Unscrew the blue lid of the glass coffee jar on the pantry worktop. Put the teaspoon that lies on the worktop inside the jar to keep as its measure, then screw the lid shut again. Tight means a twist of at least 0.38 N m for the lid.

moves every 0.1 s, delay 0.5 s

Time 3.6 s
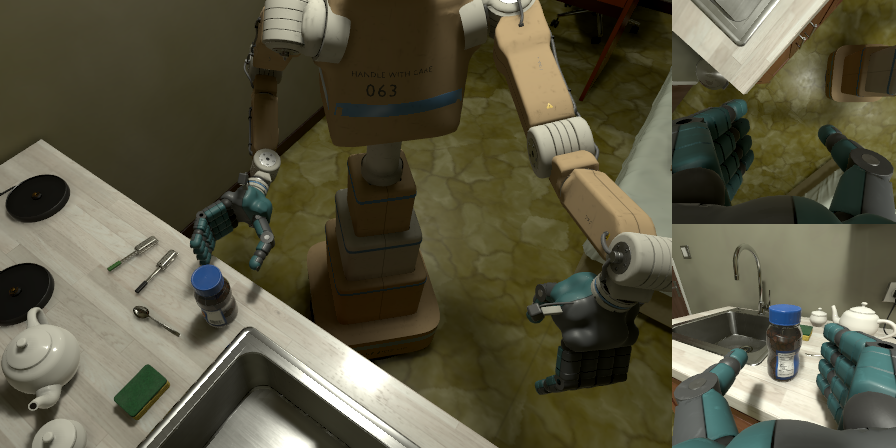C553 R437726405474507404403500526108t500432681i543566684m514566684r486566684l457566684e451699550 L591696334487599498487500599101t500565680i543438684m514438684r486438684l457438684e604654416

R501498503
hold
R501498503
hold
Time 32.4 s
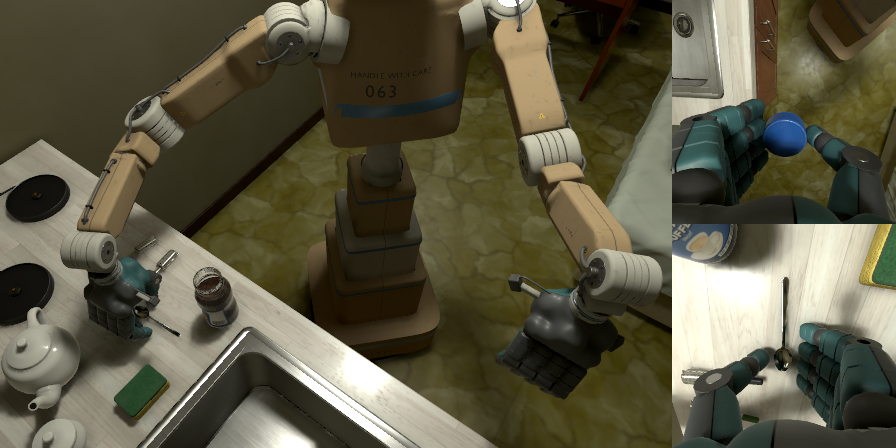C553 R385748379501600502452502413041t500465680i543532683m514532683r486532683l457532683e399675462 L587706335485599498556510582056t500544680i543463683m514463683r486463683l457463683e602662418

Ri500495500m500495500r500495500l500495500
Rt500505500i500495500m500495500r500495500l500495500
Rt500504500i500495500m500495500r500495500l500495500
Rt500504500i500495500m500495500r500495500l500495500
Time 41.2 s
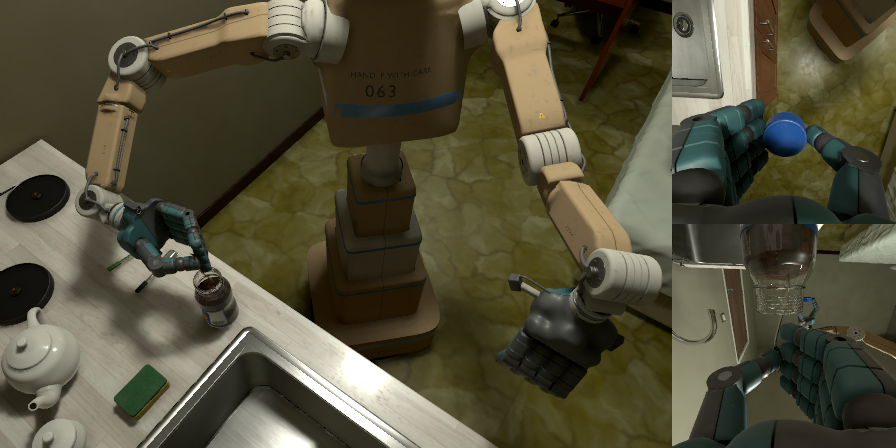C553 R429697386587500450550500587000t500483678i543505682m514505682r486505682l457505682e389658492 L587706335485599498556510582056t500544680i543463683m514463683r486463683l457463683e602662418

hold
R501497502
hold
hold
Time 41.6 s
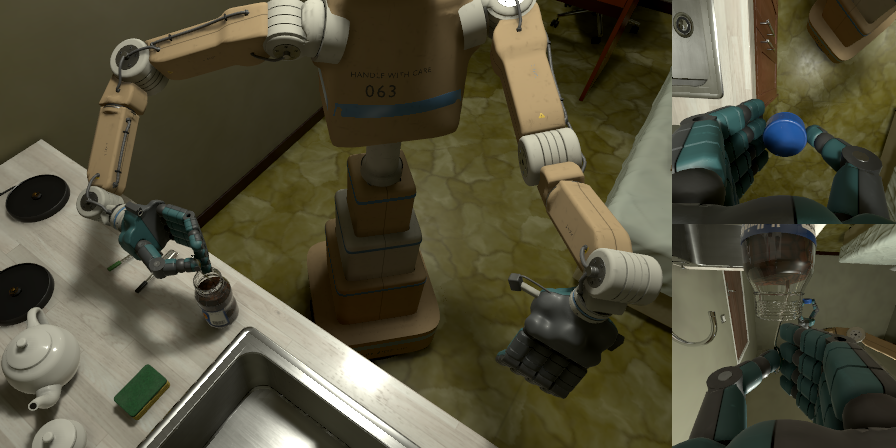C553 R429698386587500450550500587000t500483678i543505682m514505682r486505682l457505682e389660493 L587706335485599498556510582056t500544680i543463683m514463683r486463683l457463683e602662418

Rt500510496i500496499m500497499r500497499l500496499
Rt500501500i500499500m500499500r500499500l500499500
Rt500499500i500501500m500501500r500501500l500501500
Rt500498500i500501500m500501500r500501500l500501500
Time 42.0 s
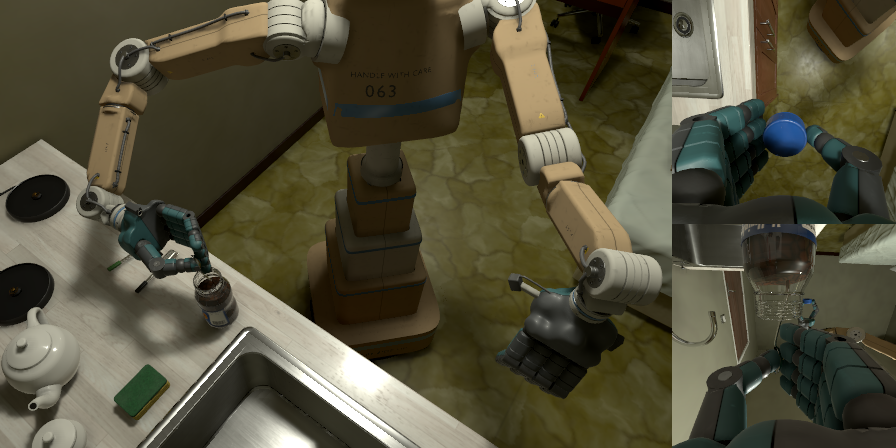C553 R429698386587500450550500587000t500483678i543505682m514505682r486505682l457505682e389660493 L587706335485599498556510582056t500544680i543463683m514463683r486463683l457463683e602662418

Rt500498499i500502499m500502499r500502499l500502499
Rt500497500i500503500m500503500r500503500l500503500
Rt500490501i500513500m500509499r500514500l500513500
Rt500483502i500515501m500515501r500515501l500515501
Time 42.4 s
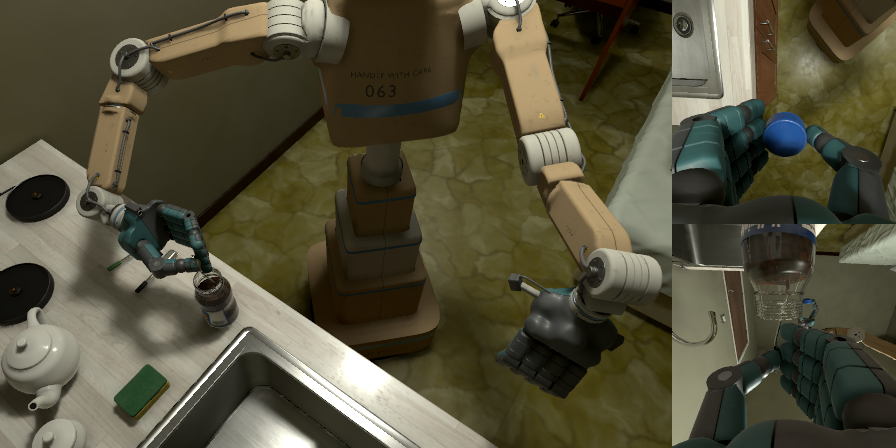C553 R429698386587500450550500587000t500482678i543505682m514505682r486505682l457505682e389660493 L587706335485599498556510582056t500544680i543463683m514463683r486463683l457463683e602662418

Rt500479502i500521501m500521501r500521501l500521501
Rt500477501i500518501m500518501r500518501l500518501
R501497502t500477501i500519501m500519501r500519501l500519501
Rt500477501i500521501m500521501r500521501l500521501
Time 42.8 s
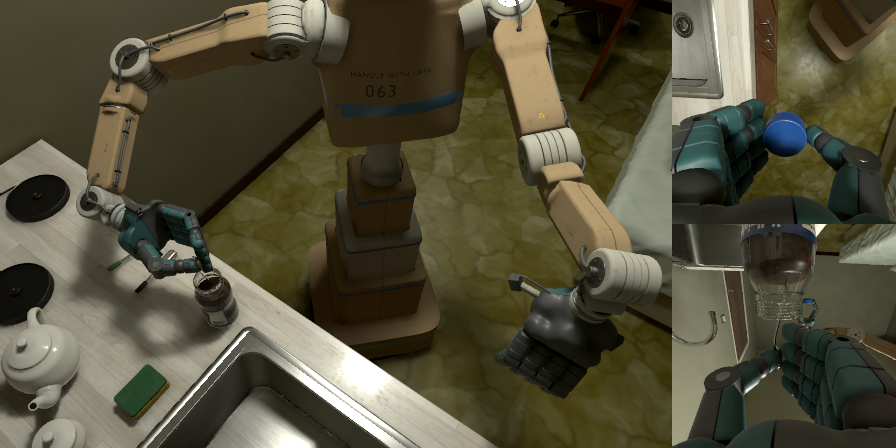C553 R429698386587500450550500587005t500479678i543510682m514510682r486510682l457510682e389660493 L587706335485599498556510582056t500544680i543463683m514463683r486463683l457463683e602662418

Rt500478500i500523500m500523500r500523500l500523500
Rt500481500i500521500m500521500r500521500l500521500
Rt500488499
Rt500495500
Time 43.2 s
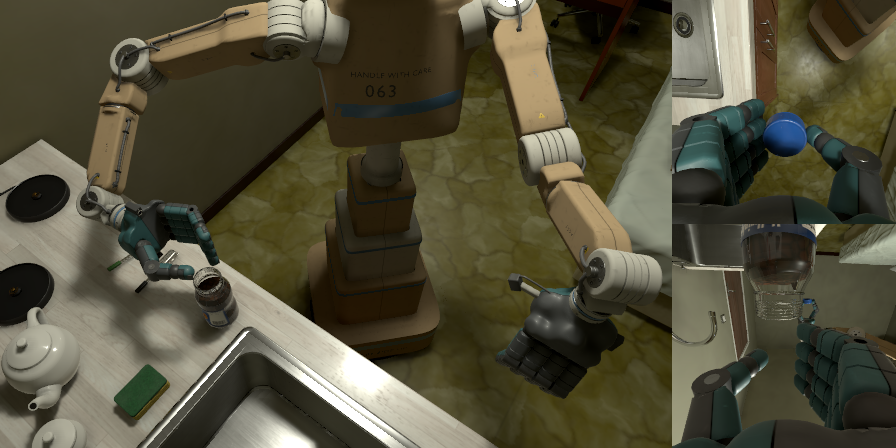C553 R429698386587500450550500587044t500460680i543530683m514530683r486530683l457530683e389660493 L587706335485599498556510582056t500544680i543463683m514463683r486463683l457463683e602662418

Rt500499500
Rt500501500
hold
hold
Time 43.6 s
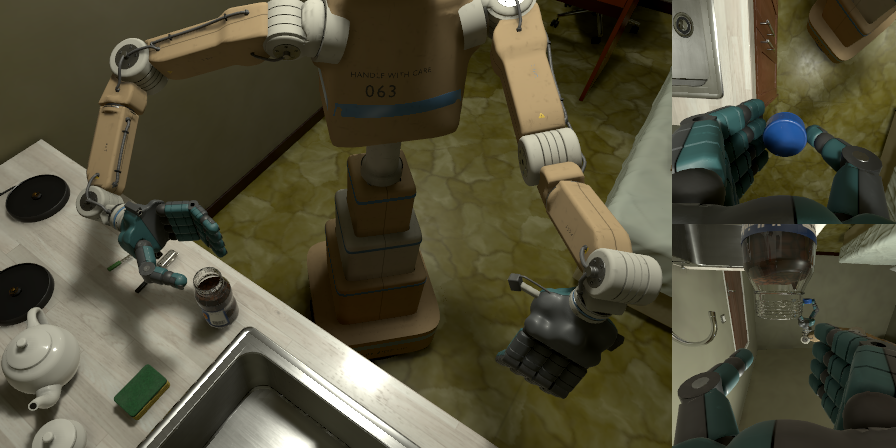C553 R429698386587500450550500587091t500438681i543555684m514555684r486555684l457555684e389660492 L587706335485599498556510582056t500544680i543463683m514463683r486463683l457463683e602662418

hold
Rt500501500 Lt500475494i500511498m500513497r500511498l500511498
hold
R500497503
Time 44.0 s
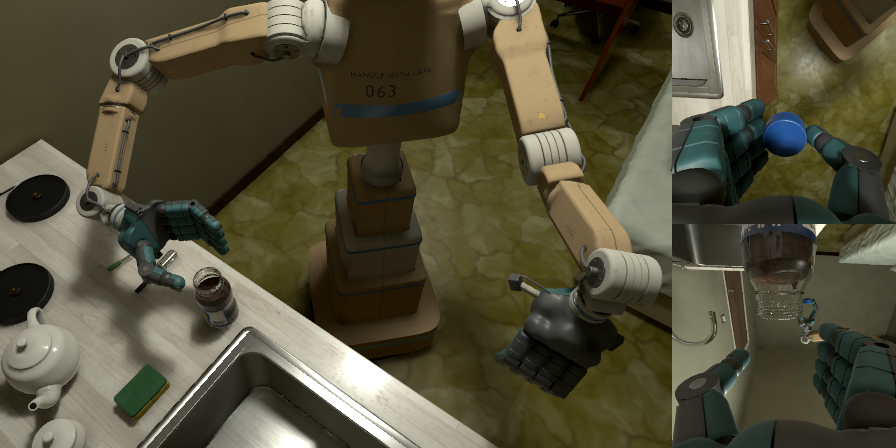C553 R429698386587500450550500587098t500435681i543559684m514559684r486559684l457559684e389660492 L587706335485599498556510582056t500544680i543463683m514463683r486463683l457463683e602662418

R498497504
R494496507
R489496510
R484495512500501499500
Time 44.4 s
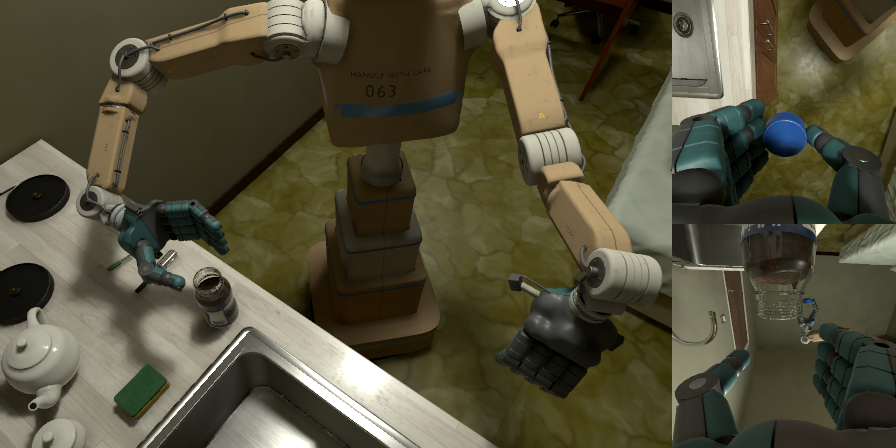C553 R429698386587500450550500587098t500436680i543559684m514559684r486559684l457559684e389660492 L587706335485599498556510582056t500544680i543463683m514463683r486463683l457463683e602662418

R484498514502503495500
R488502515505506488500
R493508516509511480500
R498514516514515471500
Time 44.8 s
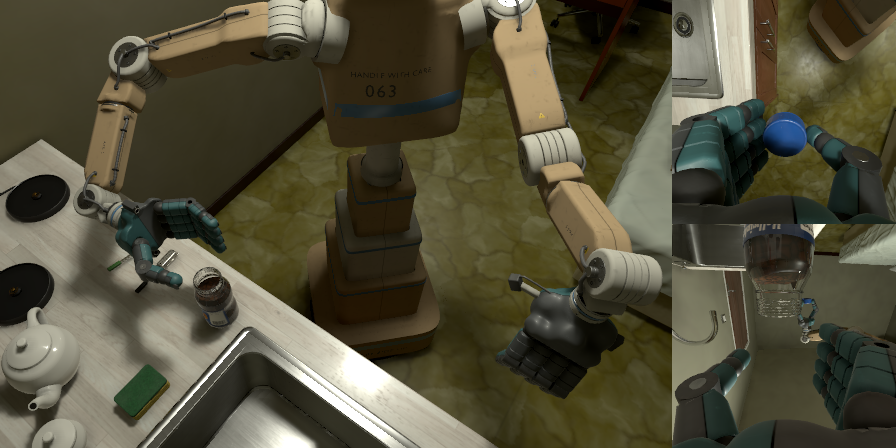C553 R426697387587500450550500587098t500436680i543559684m514559684r486559684l457559684e389659493 L587706335485599498556510582056t500544680i543463683m514463683r486463683l457463683e602662418

R501517518517517466500
R502518520518518464500
R503517521518517463500
R505517520518516463500
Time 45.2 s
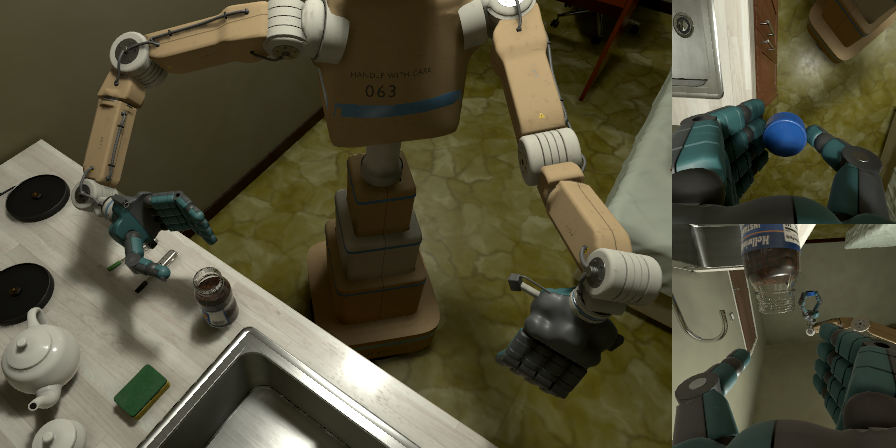C553 R420698392583493445555489583098t500436680i543559684m514559684r486559684l457559684e389658496 L587706335485599498556510582056t500544680i543463683m514463683r486463683l457463683e602662418

R506516519518515462500
R508515517518514462500
R510514514517512461500
R511513511515511460500
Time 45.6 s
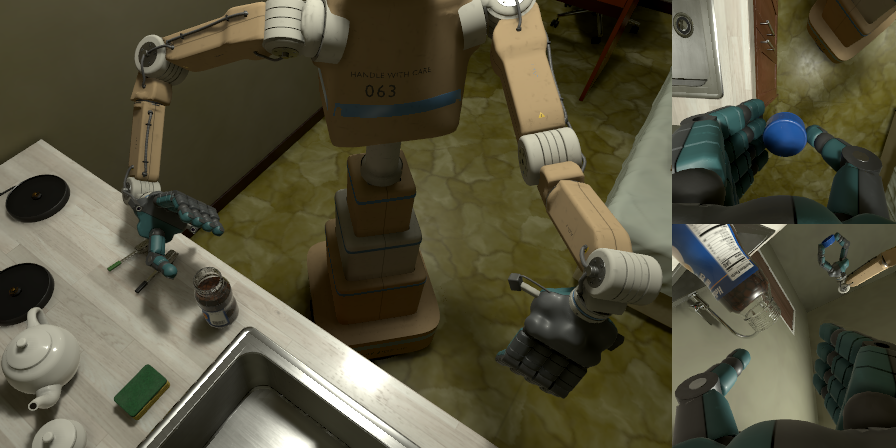C553 R419706399557473422554441560098t500436680i543560684m514560684r486560684l457560684e395669512 L587706335485599498556510582056t500544680i543463683m514463683r486463683l457463683e602662418

R512512508512510460500
R513511504510509459500
R514511501508508458500
R514511500506507457500
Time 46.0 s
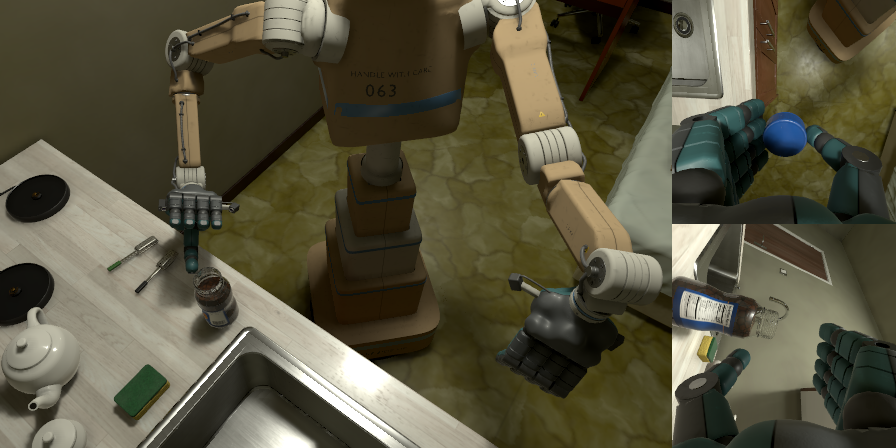C553 R422714406517475405510404527098t500436680i543560684m514560684r486560684l457560684e410679536 L587706336485599498556510582056t500544680i543463683m514463683r486463683l457463683e602662417

R514510498503506457500
R515509497500506457500
R515509497499506458500
R514508497498505459500
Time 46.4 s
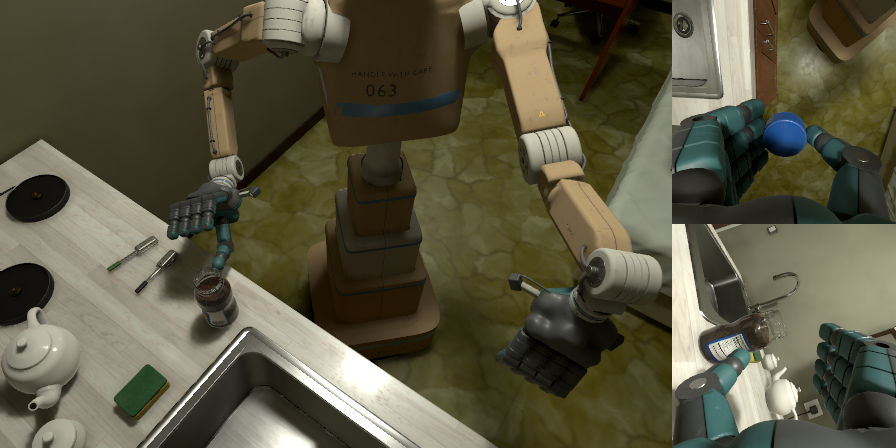C553 R425719407494486401460410515098t500436680i543560684m514560684r486560684l457560684e421685544 L587706336485599498556510582056t500544680i543463683m514463683r486463683l457463683e602662417

R513506497497504465500
R510504498497503475500
R506502499498502486500
hold
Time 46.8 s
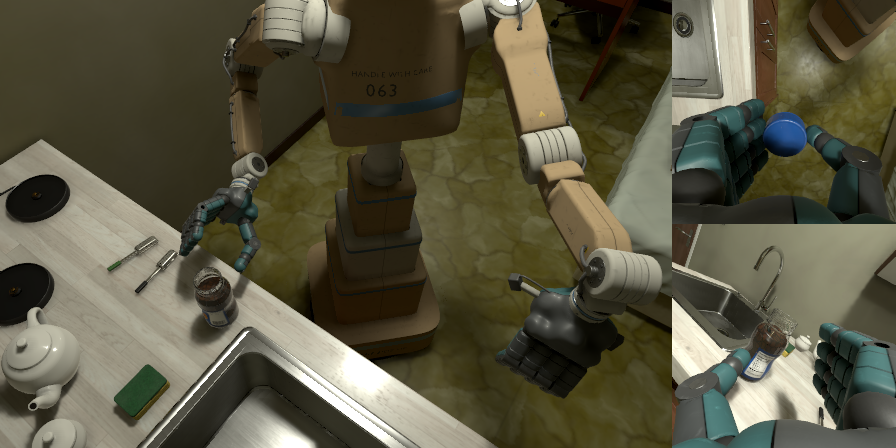C553 R431724406479498402414453519098t500436680i543560684m514560684r486560684l457560684e437694549 L587706335485599498556510582056t500544680i543463683m514463683r486463683l457463683e602662417

R501499502500500499500
hold
hold
hold
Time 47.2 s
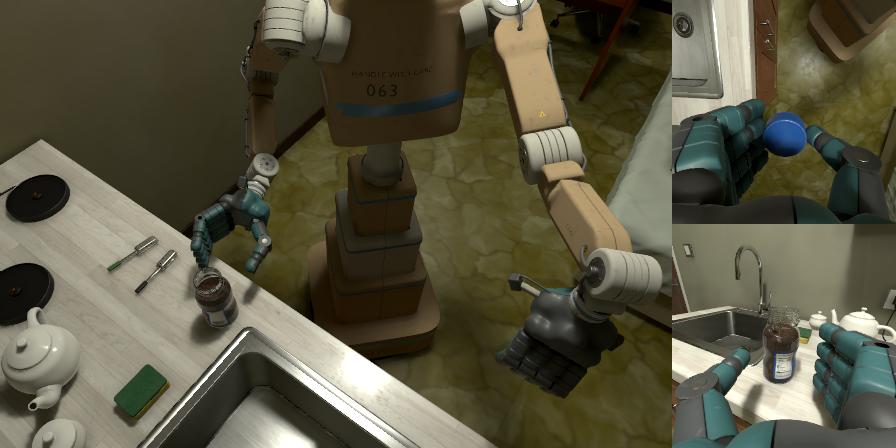C553 R435727404474504403403499526098t500436680i543560684m514560684r486560684l457560684e449701549 L587706335485599498556510582056t500544680i543463683m514463683r486463683l457463683e602662417

hold
R501500501
R501501501
hold
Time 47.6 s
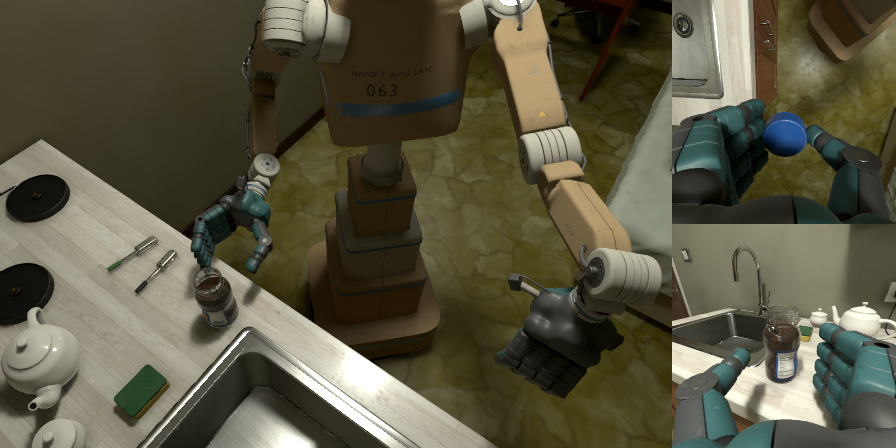C553 R435728404474505403403500526098t500436680i543560684m514560684r486560684l457560684e449701549 L587706335485599498556510582056t500544680i543463683m514463683r486463683l457463683e602662417

hold
hold
hold
hold
